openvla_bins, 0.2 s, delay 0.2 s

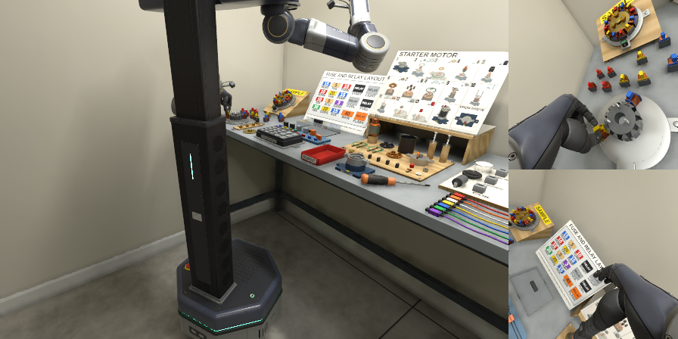R 414 -497 1190, 1 92 40, 50 -35 79, 96, tips 15 -12 123, 21 106 124, 4 106 125, -13 107 122, -28 104 102. L -154 -339 1638, 3 89 46, -38 44 -81, 3, tips 15 -34 124, 16 -60 126, 7 -43 71, -10 -40 63, -22 -39 57. Base. Camera 1267, -1 -91 -40

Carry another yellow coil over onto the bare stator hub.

128 128 128 128 128 128 255 128 128 128 128 128 128 128 128 128 128 128 128 128 128 128 139 112 124 130 148 136 27 128 128 128 128 128 128 128 128 129 128 128 129 128 128 128 128 128 128
